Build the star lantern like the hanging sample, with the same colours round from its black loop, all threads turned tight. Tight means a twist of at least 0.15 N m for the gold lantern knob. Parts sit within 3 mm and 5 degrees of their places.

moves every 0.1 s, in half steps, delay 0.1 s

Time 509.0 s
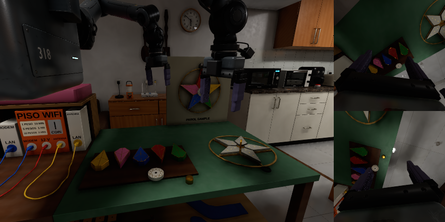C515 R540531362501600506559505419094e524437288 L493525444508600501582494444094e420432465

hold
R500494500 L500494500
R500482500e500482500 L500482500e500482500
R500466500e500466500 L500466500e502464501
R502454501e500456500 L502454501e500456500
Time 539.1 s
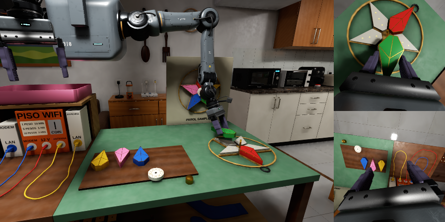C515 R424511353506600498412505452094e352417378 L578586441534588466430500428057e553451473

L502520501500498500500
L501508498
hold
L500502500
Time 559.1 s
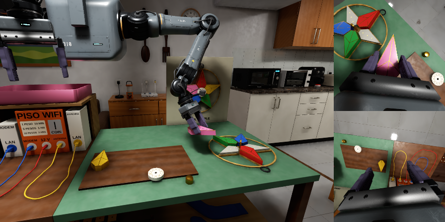C515 R424512353506600498412505452094e352417378 L553571415554578469444507418057e553454475

L633500516494472492500e495488524
L630508518496472501500e497494518
L628514517497472510500
L626520518498474514500
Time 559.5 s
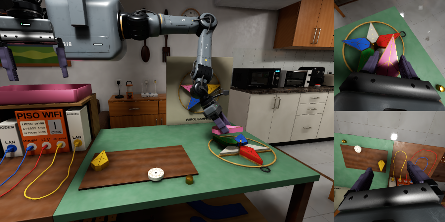C515 R424511353506600498412505452094e352417378 L578573419558578478460503408057e552453478

L624524518499474516500
L618530518501474519500
L610536516503476518500
L590542514504480514500
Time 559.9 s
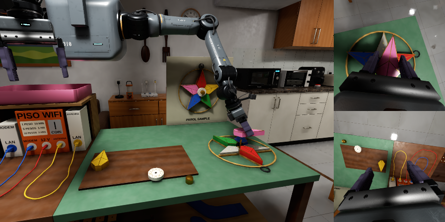C515 R424511353506600498412505452094e352417378 L605580424550586488478499402057e554457472

L566544511503484511500
L536542506500490506500
L514536502
L504524501
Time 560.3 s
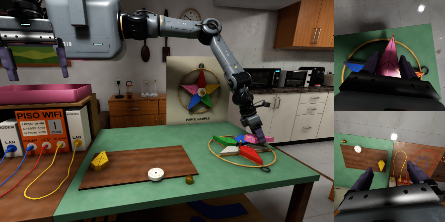C515 R424511353506600498412504452094e352417378 L614590425546589493486499401057e554464462

L502510501
L500502500
hold
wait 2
L500502500
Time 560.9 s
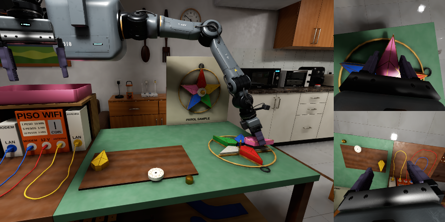C515 R424511353506600498412504452094e352417378 L614590425546588493486499401057e554465461

L500506500
L498510499502500501500
L499510498
L501510498
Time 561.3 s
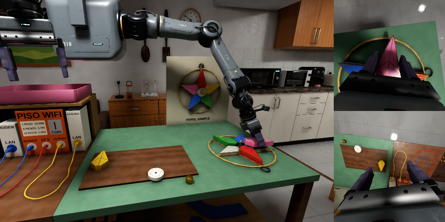C515 R424511353506600498412504452094e352417378 L614592425546589494486500401057e554467459

L499510502
L496510501
L496510501
L498510501
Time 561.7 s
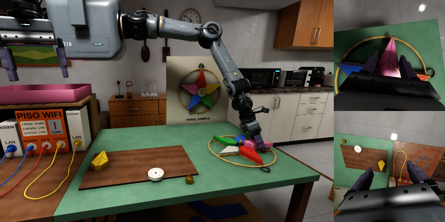C515 R424511353506600498412504452094e352417378 L613594425546589494486500401057e553468458

L499510502
L500512500
L501512498
L500510500
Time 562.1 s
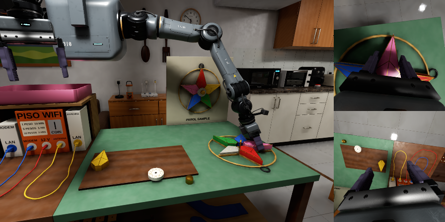C515 R424511353506600498412504452094e352417378 L613597425546589494486500401057e553470456

L500508500
L500506500
hold
hold
